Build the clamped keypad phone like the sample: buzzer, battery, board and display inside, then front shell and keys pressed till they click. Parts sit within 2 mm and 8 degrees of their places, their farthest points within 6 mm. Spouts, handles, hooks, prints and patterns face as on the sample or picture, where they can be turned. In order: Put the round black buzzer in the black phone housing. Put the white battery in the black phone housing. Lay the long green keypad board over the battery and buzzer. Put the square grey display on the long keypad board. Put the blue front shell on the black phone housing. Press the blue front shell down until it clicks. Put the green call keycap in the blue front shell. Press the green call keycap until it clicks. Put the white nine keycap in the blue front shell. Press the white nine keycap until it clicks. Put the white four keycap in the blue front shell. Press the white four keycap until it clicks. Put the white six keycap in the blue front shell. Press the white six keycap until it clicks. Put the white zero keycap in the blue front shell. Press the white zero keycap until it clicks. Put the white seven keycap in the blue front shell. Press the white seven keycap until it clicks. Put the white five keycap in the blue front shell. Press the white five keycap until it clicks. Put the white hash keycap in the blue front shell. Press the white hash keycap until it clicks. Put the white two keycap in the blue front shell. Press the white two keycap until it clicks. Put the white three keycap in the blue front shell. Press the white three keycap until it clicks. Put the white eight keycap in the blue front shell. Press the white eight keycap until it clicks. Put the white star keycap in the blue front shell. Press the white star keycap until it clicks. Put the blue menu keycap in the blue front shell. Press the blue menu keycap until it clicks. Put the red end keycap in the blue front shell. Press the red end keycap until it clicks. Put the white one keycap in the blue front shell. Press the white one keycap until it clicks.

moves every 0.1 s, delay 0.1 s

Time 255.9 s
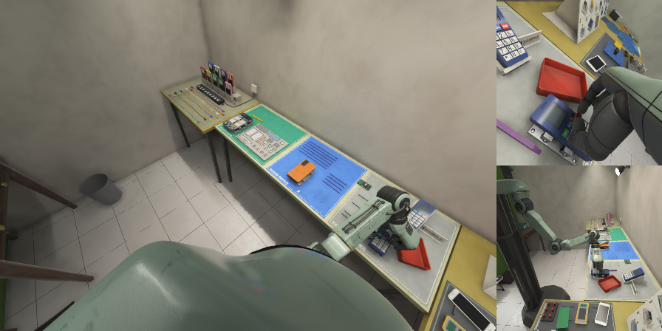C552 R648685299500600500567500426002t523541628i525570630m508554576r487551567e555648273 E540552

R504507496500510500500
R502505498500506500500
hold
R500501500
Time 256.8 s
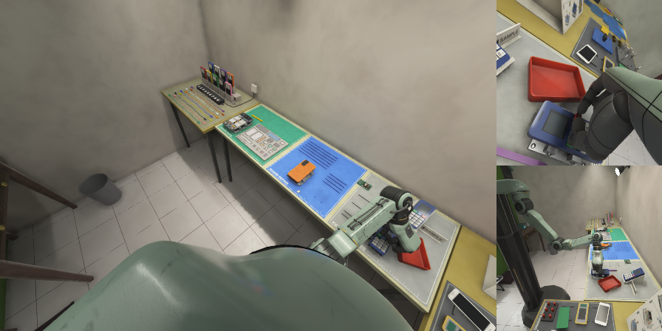C552 R649689297503600502556500417002t523541628i525570630m508554576r487551567e555648273 E540552

R500503500501500498500
R500504500
R500503500
hold
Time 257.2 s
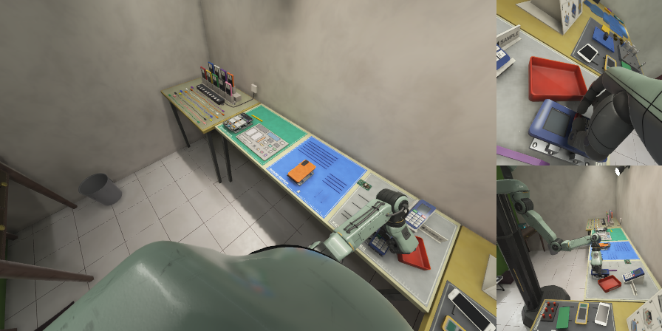C552 R649690297505600504556500417002t522541628i525571630m508554576r487551567e554649272 E540552

R500501500
hold
hold
Rt500503499i500497499r500501500
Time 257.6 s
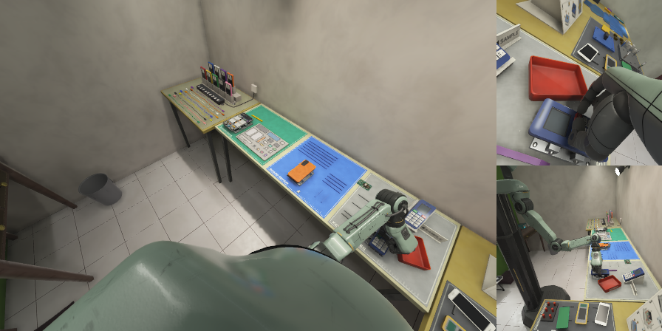C552 R650691297505600504556500417002t522541628i525571630m508554576r487551567e554649272 E540552

Rt500501500i500499500
Rt500499500i500501500r500499500
Rr500499500
Rt500498500i500502500
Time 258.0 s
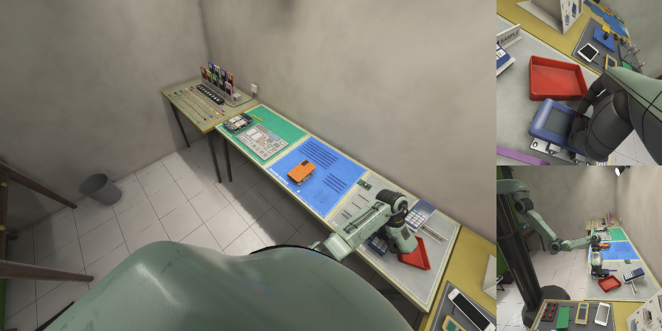C552 R650691297505600504556500417003t522541628i524571631m508554576r487551567e554649272 E540552

Ri500502500m500499505r500499505
Rm500498508r500499506
R500497500498500500500m500499506r500499506
R501495499495500500500i499501500m500500506r500499505
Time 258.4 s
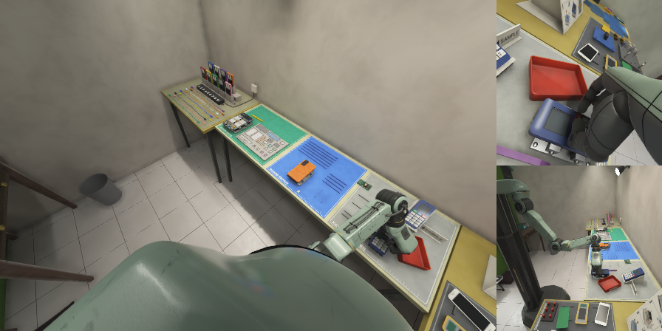C552 R650691297505600504556500417004t522539628i524573631m508552582r487549572e555649272 E540552

R504496495492500500500m500500505r500499505
R506499491490500499500m500500505r500499504
R505504494r500500503
R502508498498500500500
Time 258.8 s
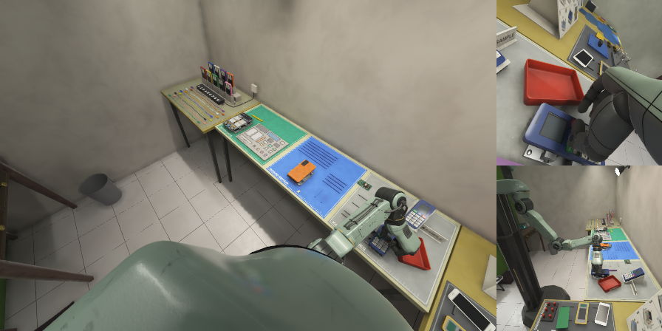C552 R651690294506599492556490418005t522539628i524574631m508552588r487548578e556647274 E540552

R500515500m500500501
R499522500
R500521498t501499503
R500520497t502497505
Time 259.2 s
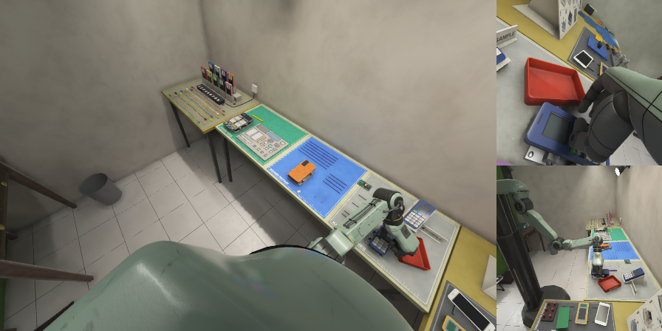C552 R653692295507599492556490418003t521542624i524574631m508552589r487548579e558646275 E540552

Rt502497506
Rt503496507
R500518496t504495508
R500514496
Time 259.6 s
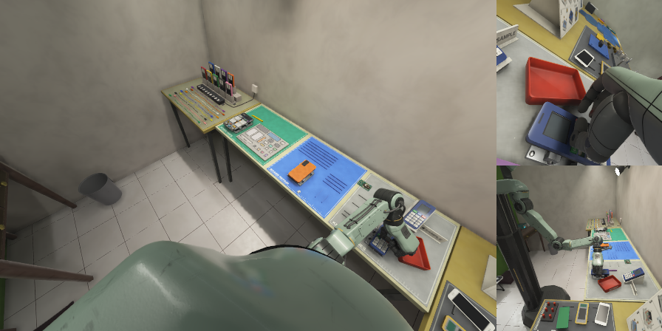C552 R653692296506600493557491418002t521542624i524574631m508552589r487548579e558647275 E540552

R500508497t504494509
R499498498t504494509
R496489501498499500500t504491508i500502500
R487483510499494500500
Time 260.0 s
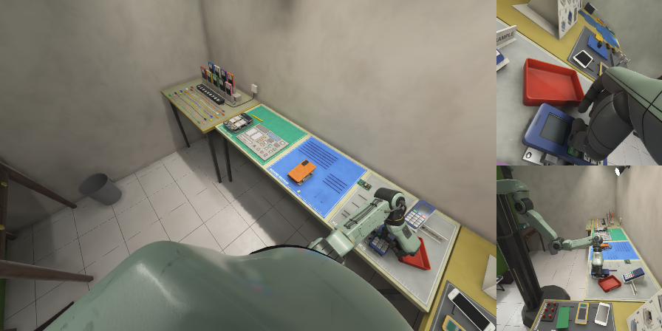C552 R651689294506600492557490418006t524539632i524574631m508552589r487548579e556647274 E540552

R477482519500489500500t499497499i500501500
R467490526501485500500t497503495
R461499530501483501500t497504495
R460504532501482502500
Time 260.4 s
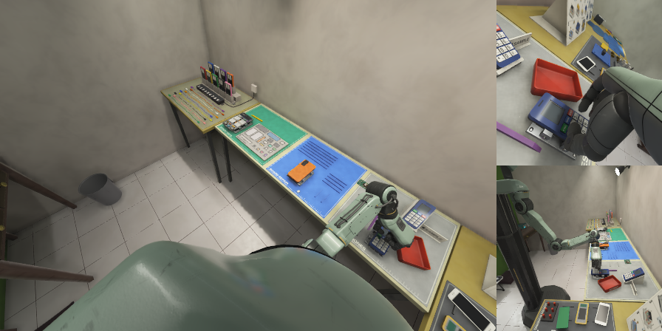C552 R640684304507600494571491430010t523535631i524576631m508552589r487548579e545653273 E540552

R460505533501481502500
R460505532501481501500t500501499
R459505532501481502500
R460504532501481502500
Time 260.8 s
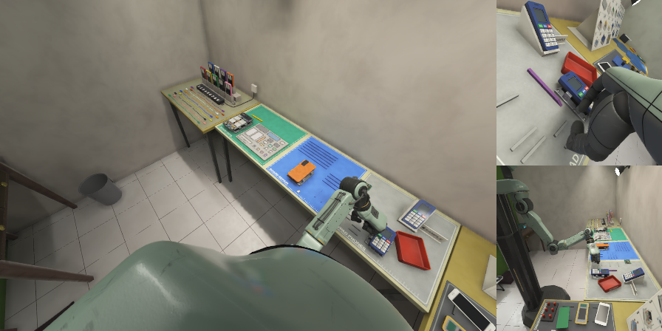C552 R622686318507600497588492453008t522537629i524576631m508552589r487548579e533658270 E540552

R461504533501482502500
R460505533501482502500
R460505533501481502500
R460505533501481502500
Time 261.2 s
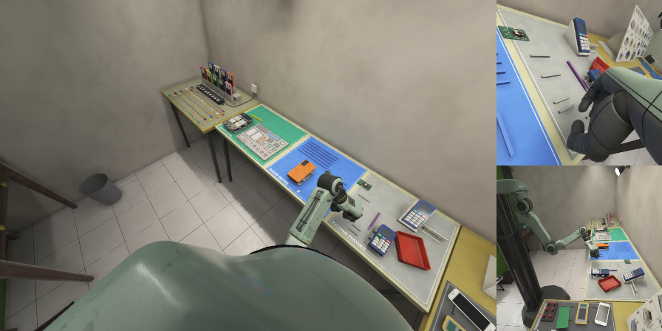C552 R604688332505600499598495479008t522537629i524576631m508552589r487548579e524661268 E540552

R460504532501481502500
R460504533500481503500
R460504533500481503500
R462505532501482502500
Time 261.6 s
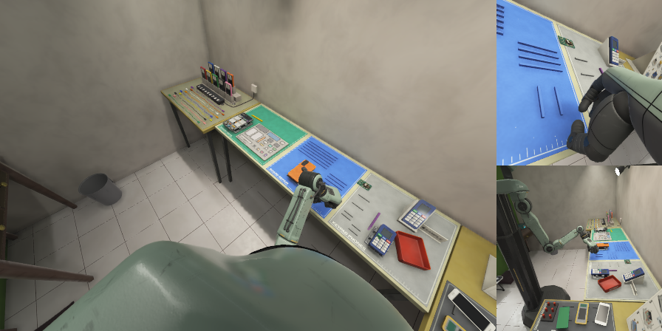C552 R586689347503600499600497508008t522537629i524576631m508552589r487548579e519662267 E540552

R464506530501483502500
R470508524500486502500
R477510519500489502500
R486510512501493501500
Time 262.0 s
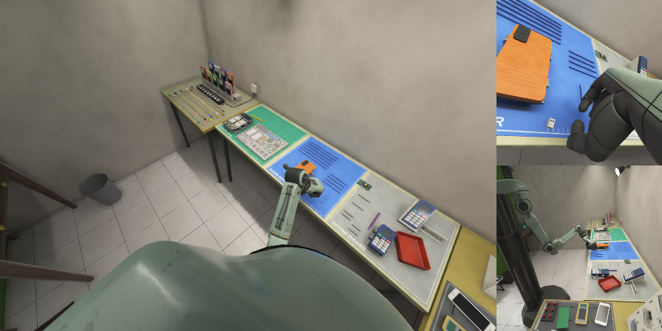C552 R572692359501600499595499531008t522537629i524576631m508552589r487548579e516662268 E540552

R493509506501497501500
R497505503
hold
R500500500500500500500
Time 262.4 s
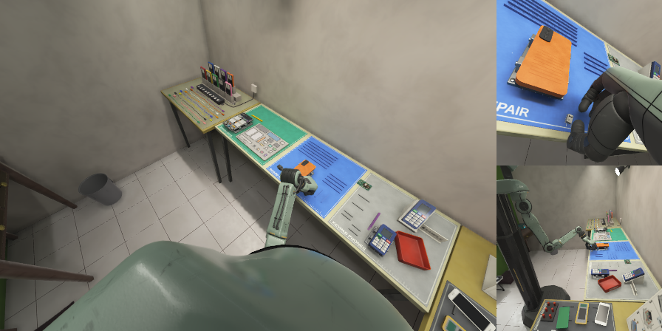C552 R568695361500600500593500536008t522537629i524576631m508552589r487548579e516662268 E540552

hold
hold
R500503502
R499505504
R498506505
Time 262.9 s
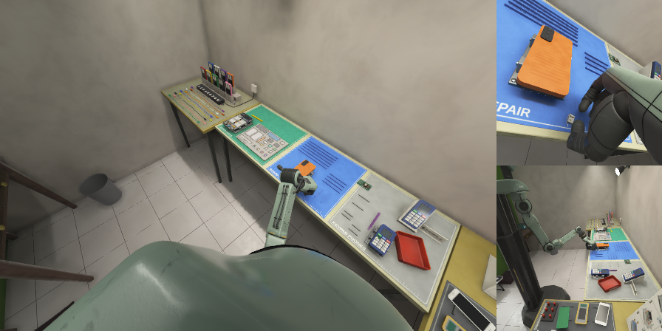C552 R568697362500600500593500536008t522537629i524576631m508552589r487548579e516662268 E540552

R498506504500499500500
R499506502
R500505500
hold
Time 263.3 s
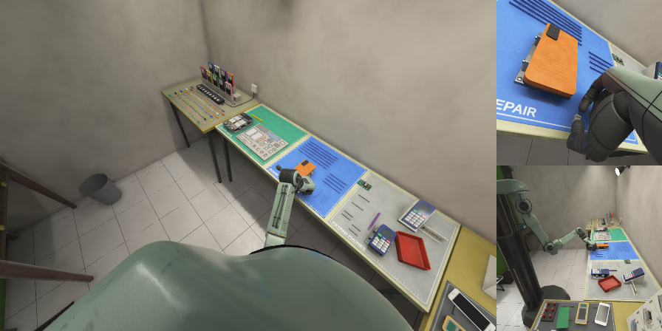C552 R568699363500600500593500536008t522537629i524576631m508552589r487548579e516662268 E540552

hold
R500500500i500498500
Ri500499500
R500501500t500502499i500497499m500500498r500500498
Rt500502500i500499500m499500500r500500501
Rt500501499i500498499r500500501
Rt500499500i500499500m500500501
